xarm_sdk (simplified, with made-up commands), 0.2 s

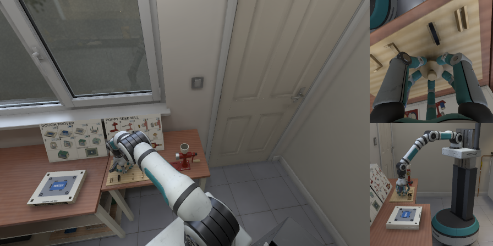R 734 81 776, 0 0 -100, 95 -30 0, 48, tips 0 -30 146, 30 -9 146, 19 27 146, -19 27 146, -30 -9 146. Base. Camera 10 135 1731, 58 -47 -67, -63 -78 0
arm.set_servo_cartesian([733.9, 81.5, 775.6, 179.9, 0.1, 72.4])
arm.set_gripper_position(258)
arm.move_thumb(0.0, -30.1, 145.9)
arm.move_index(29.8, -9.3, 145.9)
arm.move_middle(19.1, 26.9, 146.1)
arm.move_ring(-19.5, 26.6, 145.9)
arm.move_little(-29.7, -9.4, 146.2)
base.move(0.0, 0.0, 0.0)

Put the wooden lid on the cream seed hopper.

arm.set_servo_cartesian([725.8, 69.6, 807.0, 179.9, 0.0, 69.1])
arm.set_gripper_position(180)
arm.move_thumb(0.0, -15.9, 139.6)
arm.move_index(7.8, -2.9, 135.6)
arm.move_middle(6.1, 7.4, 135.8)
arm.move_ring(-6.7, 8.5, 136.4)
arm.move_little(-7.5, -2.5, 135.6)
